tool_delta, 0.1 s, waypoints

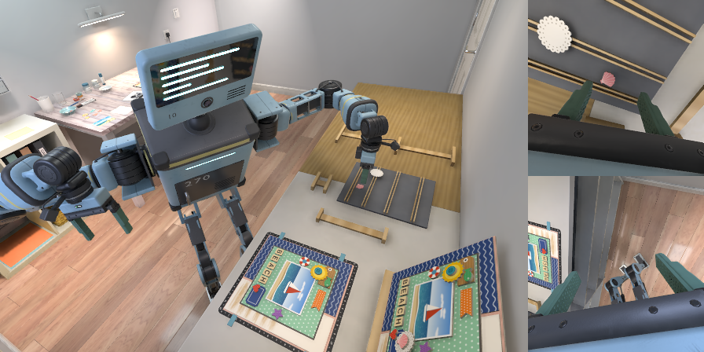R -453 572 504, 21 97 -13, -98 22 4, 110. L 339 730 874, 0 100 0, -35 0 -94, 66. Base. Camera 819, -4 63 77, 100 7 0

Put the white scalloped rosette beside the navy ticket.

R500500500500500498500 L543405514500500503500 B500500500
